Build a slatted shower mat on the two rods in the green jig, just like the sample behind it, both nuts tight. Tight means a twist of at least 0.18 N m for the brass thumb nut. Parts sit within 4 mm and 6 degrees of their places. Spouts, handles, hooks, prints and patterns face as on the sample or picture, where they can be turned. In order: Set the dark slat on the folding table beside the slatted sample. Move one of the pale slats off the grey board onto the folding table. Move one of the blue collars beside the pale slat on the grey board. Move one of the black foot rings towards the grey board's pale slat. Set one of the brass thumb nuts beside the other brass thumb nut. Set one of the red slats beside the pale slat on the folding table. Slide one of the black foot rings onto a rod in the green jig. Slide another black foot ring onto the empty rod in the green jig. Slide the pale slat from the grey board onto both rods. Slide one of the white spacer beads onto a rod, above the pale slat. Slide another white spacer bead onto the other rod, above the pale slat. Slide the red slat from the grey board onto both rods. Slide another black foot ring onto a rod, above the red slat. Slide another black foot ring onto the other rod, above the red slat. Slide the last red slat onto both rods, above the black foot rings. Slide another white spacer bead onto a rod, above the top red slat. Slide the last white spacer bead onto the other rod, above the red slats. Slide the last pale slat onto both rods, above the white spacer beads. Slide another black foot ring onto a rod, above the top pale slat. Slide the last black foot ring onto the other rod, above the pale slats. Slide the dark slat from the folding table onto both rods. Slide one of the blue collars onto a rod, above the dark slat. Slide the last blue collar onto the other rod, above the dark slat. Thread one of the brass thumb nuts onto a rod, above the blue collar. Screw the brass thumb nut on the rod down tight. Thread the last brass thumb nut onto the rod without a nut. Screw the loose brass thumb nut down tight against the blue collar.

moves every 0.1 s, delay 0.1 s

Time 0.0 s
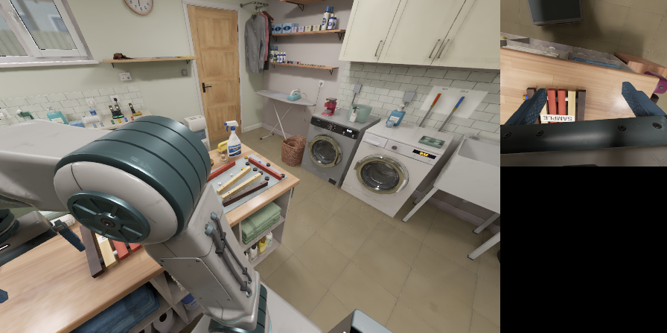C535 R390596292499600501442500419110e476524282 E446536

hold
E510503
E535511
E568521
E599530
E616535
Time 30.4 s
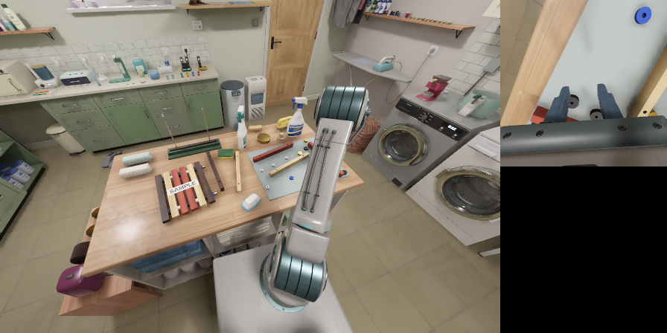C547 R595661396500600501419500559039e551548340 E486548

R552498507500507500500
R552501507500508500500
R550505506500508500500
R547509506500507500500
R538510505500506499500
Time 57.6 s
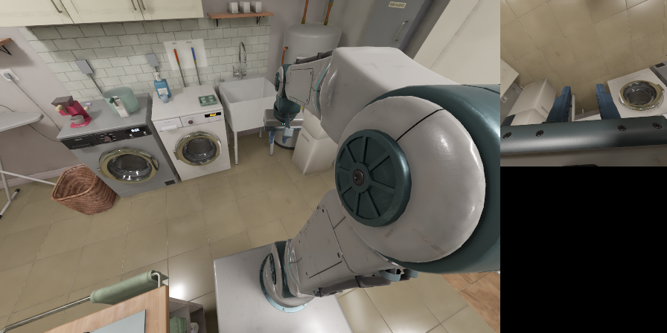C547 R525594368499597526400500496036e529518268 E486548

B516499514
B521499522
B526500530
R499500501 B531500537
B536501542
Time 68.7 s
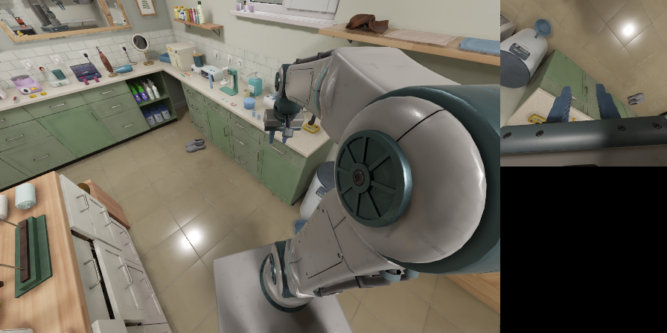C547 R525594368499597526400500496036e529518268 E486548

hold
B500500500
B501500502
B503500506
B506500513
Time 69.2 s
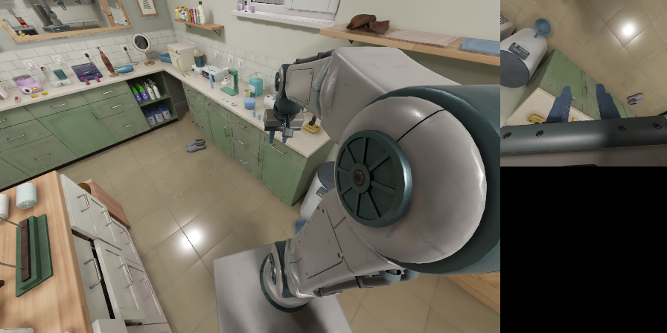C547 R525593368499597526400500496036e529518268 E486548

B509500519
B511500524
B513500529
B515500534
R499500500 B518501539
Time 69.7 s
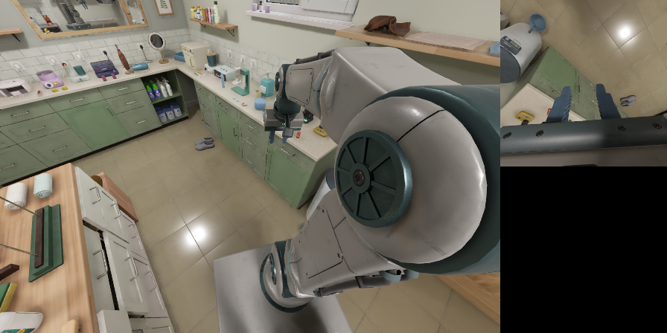C547 R525593368499597526400500496036e529518268 E486548

B520501544
B522501548
B523501551
B525501557
B528502562
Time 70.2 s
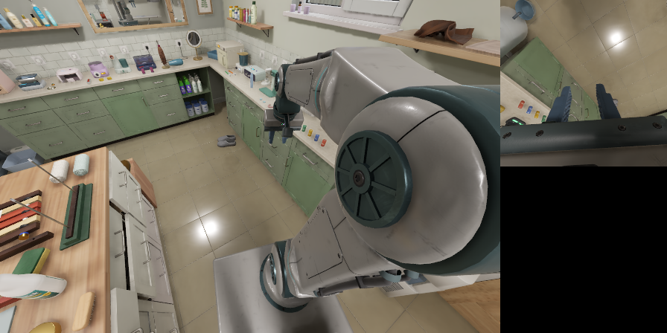C547 R525593368499597526400500496036e529518268 E486548

B530502566
R499500501 B531502568
B532502570
B533502575
B535503579
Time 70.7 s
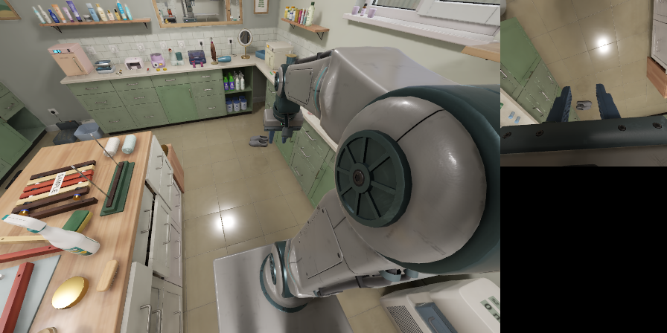C547 R525593368499597526400500496036e529518268 E486548

B536503581
B537503582
B537503583
B538503585
B538504586
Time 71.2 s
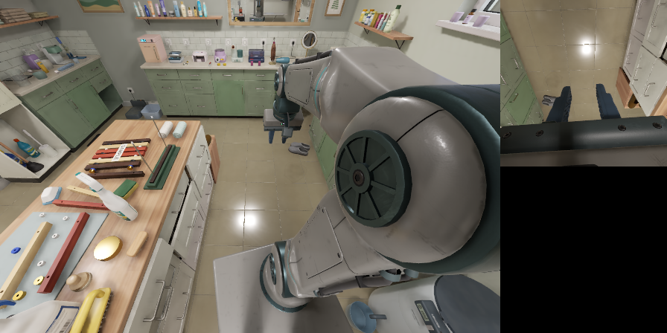C547 R525593368499597526400500496036e529518268 E486548

B539504587
B539504587
B539504585
B538504585
B538504585
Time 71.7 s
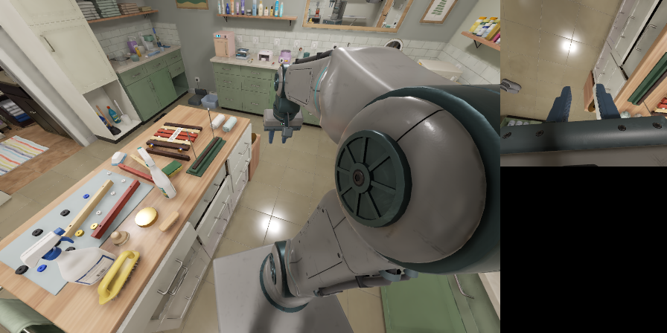C547 R525594368499597526400500496036e529518268 E486548

B538504583
B537504582
B536504580
B535504577
B534503573
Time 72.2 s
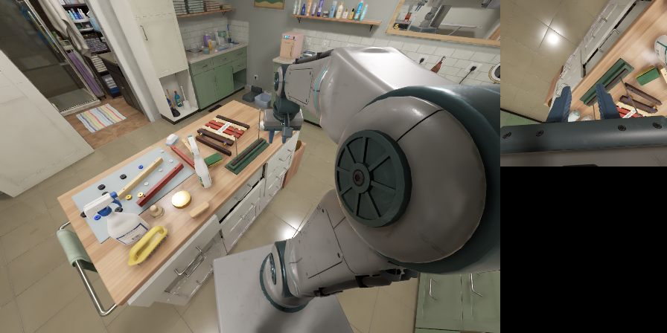C547 R525594368499597526400500496036e529518268 E486548

B533503570
B531503567
B530503564
B528503559
B527502554
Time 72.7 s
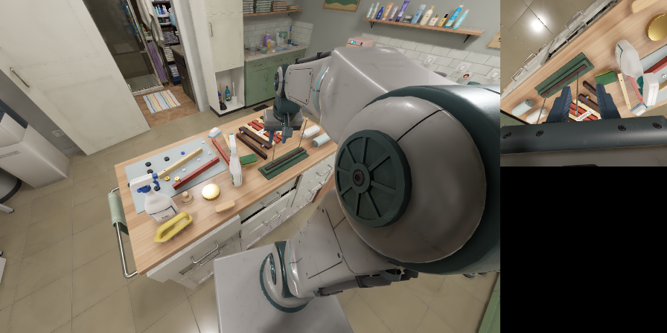C547 R525594368499597526400500496036e528518269 E486548

B525502550
B523502545
B520502542
B518502536
R501500499 B516501532
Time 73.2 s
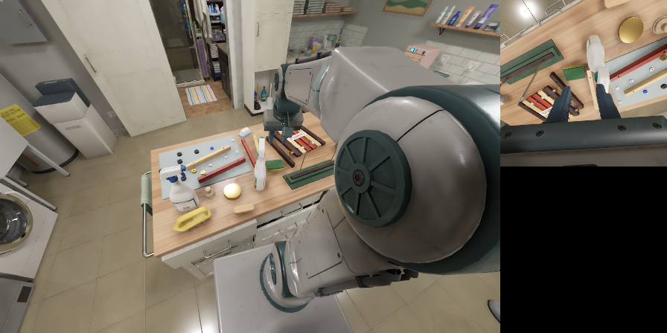C547 R525594368499597526400500496036e529518268 E486548

B514501528
B512501524
B509501521
B507501515
R501500500 B504501511
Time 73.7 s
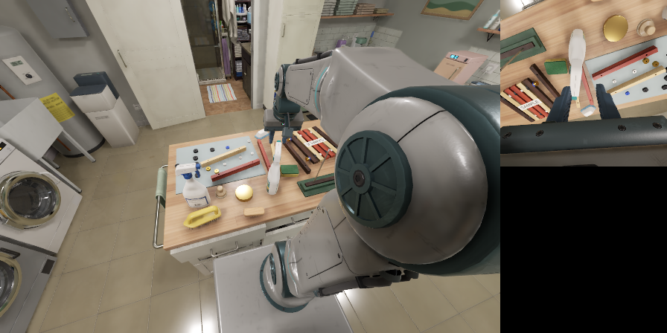C547 R525594368499597526400500496036e529518268 E486548

B502501506
hold
hold
hold
R499501501500500500504 B500500500
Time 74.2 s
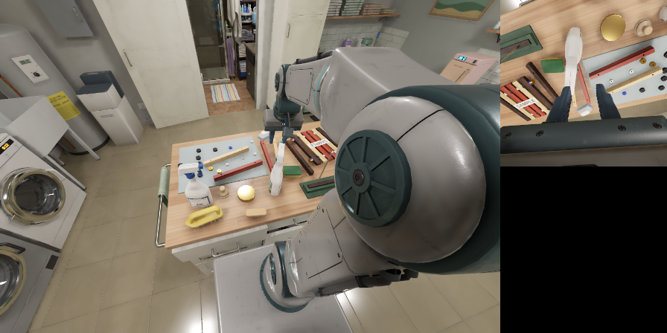C547 R525594368499597526400500496036e529518268 E486548

R493507507501497501500
R485514515502494501500
R477522525503490502500
R471528531503487503500
R468531534504486503500
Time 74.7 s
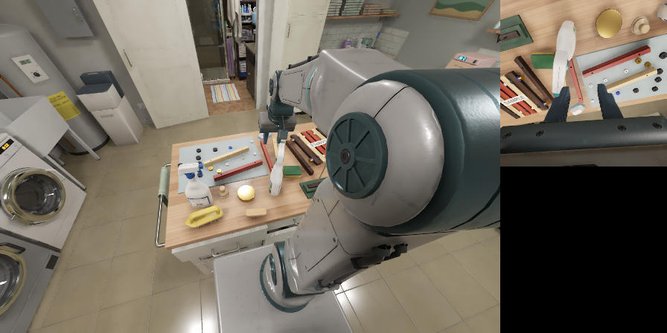C547 R519599374495596528401499488040e528518274 E486548

R466531535505486503500
R465531535505486503500
R466532535504485503500
R466532535505485503500
R466532535505486504500
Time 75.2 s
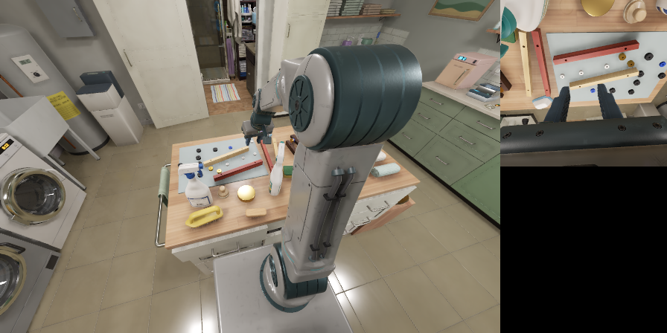C547 R503614391484594532406496465040e525521298 E486548

R466531535505486504500
R466531535505485503500
R466531535505485503500
R466531535505486504500
R466531535504486504500
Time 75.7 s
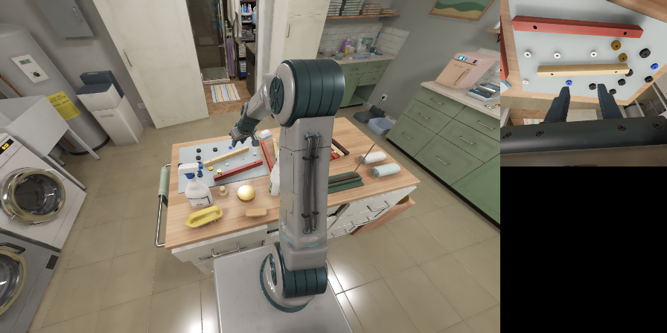C547 R484633411469590532421495438040e522531323 E486548

R466531535504485503500
R466531534505486503500
R466531534505486504500
R465529535505486504500
R465528536505486503500
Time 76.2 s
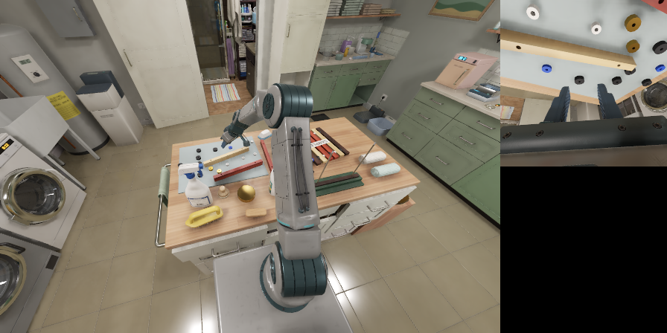C547 R465649429456585529440497420040e522551346 E486548

R466525535505486503500
R468522532504487503500
R477516525503490503500
R483510516503493502500
R492503508
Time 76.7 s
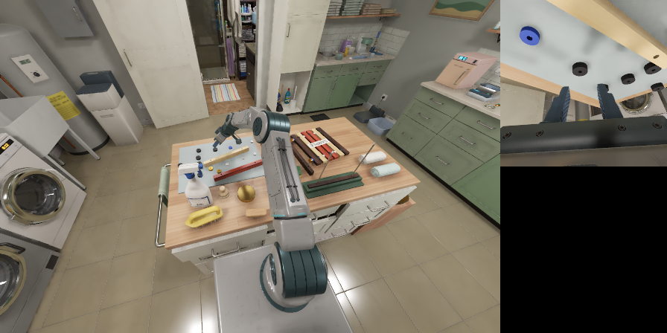C547 R449662446446581523461500408040e516577361 E486548

hold
hold
hold
hold
R498508501
R497517501
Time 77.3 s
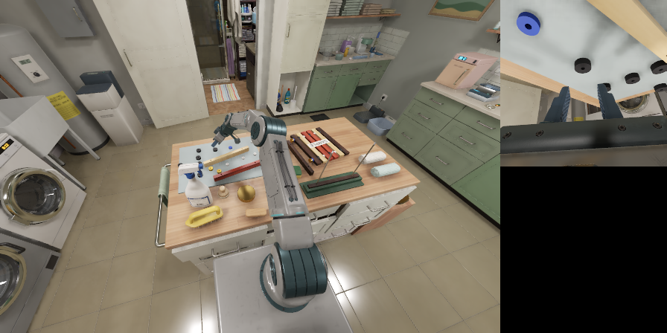C547 R447663448445580523463501407040e515581363 E486548

R496523501
R496521501
R496518501
R497514501
R498509501
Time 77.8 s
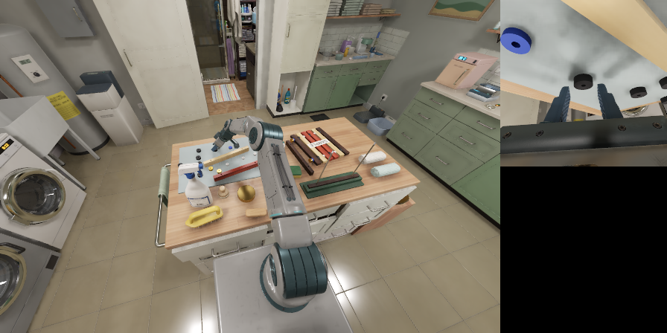C547 R445673449445580523463501407040e513588365 E486548

hold
hold
hold
R501500500500500500478
hold
hold
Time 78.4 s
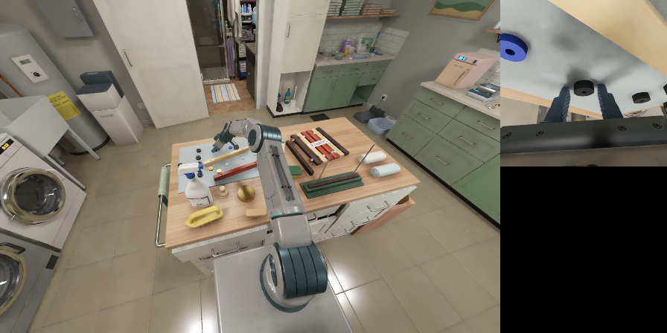C547 R444675449445580523463501407028e512590365 E486548

hold
R500493500
R500481500
R506470497500501500500
R517462493500503500500
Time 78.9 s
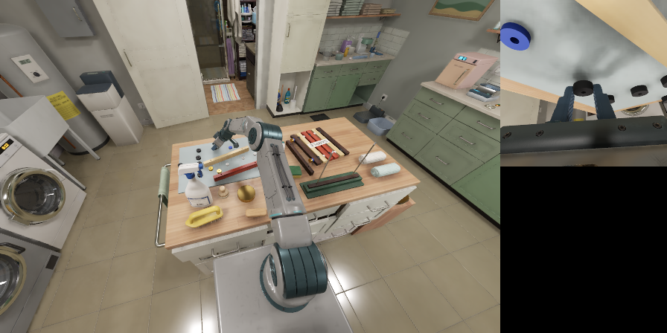C547 R444670449445580523463501407028e513588365 E486548

R529460490500504500500
R538463487500503499500
R542467484500503499500
R543468484500503499500
R544468484500503500500
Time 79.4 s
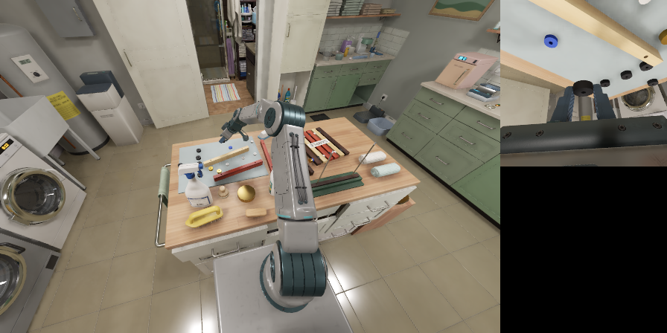C547 R462651442447581527457502410028e524566357 E486548

R543468484499503500500
R543468484499504499500
R543468484500504499500
R543468484500503499500
R544469484500503500500e515474470
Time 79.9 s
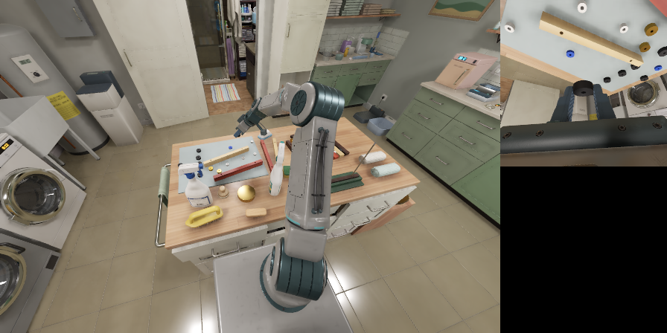C547 R486634434450581531451503413028e538548343 E486548

R544469484500503500500e513476469
R543468484500504499500e513478469
R543468484500504499500e512480470
R544468484500504499500e509482470
R544470483500503499500e507484471
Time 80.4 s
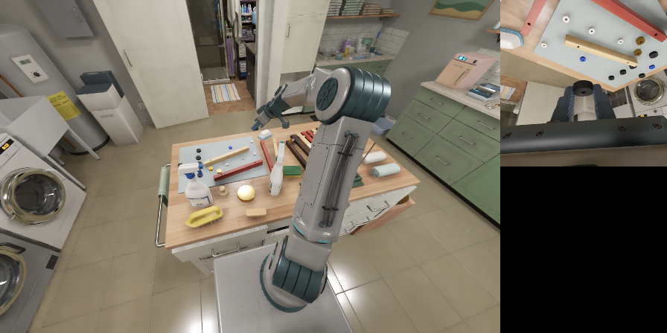C547 R509617425453581534445504417028e546535327 E486548

R544472482500503500500
R545476479500504500500
R546481476500504499500
R546487472500504499500
R546493470500503500500
